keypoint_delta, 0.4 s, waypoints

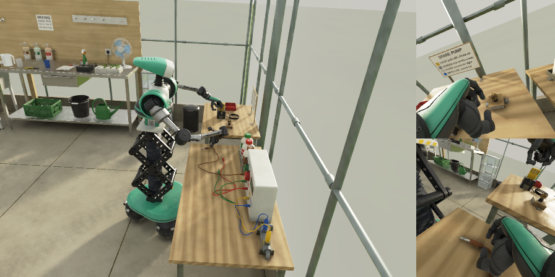R 64 1077 1991, -35 94 -3, -11 -1 99, 12, tips 17 28 106, 17 66 107, 6 43 74, -10 40 66, -21 40 59. L 129 907 2317, 27 93 -27, -95 20 -25, 14, tips 18 -26 106, 17 -67 108, 7 -43 74, -10 -40 66, -22 -39 59. Base. Camera 1111, 2 45 89, 100 -5 0

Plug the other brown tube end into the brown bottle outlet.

R482535505498499507499499483t500501501i500499501m500500501r500500501l500499501 L500500500t500500500i500500500m500500500r500500500l500500500 B500500500
